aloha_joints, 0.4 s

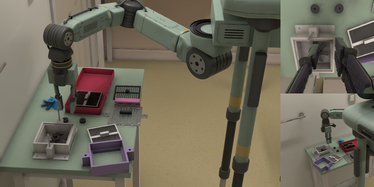R joints 45 98 -80 110 101 -97 -24, 678 87 855, -1 0 -100, -100 -1 1, 27. Torso joints 581. Base. Camera 328 1284 1690, 8 -84 -54, -100 -9 0
[0.777, 1.703, -1.400, 1.912, 1.758, -1.691, -0.423, 0.23, 0.581, 0.000, 0.000, 0.000]

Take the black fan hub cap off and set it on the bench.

[0.610, 1.660, -1.478, 1.774, 1.675, -1.641, -0.409, 0.23, 0.581, 0.000, 0.000, 0.000]
